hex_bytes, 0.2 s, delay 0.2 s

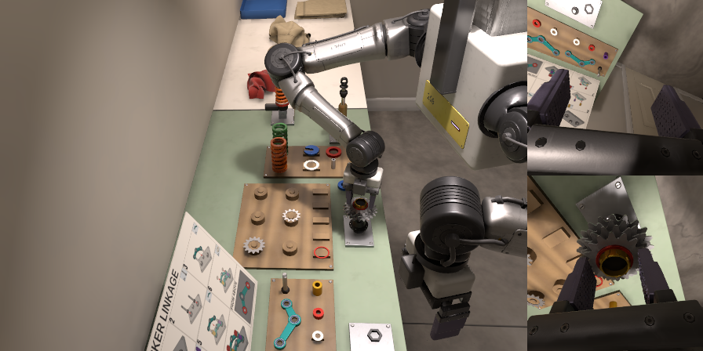R 210 918 974, 0 100 0, 93 0 -36, 50. L 203 607 424, 0 100 0, 19 0 -98, 94. Base. Camera 1040, -4 64 77, 100 6 0

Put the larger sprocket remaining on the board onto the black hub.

70C6947638017FD8BA3C0800800800800800800000800800800
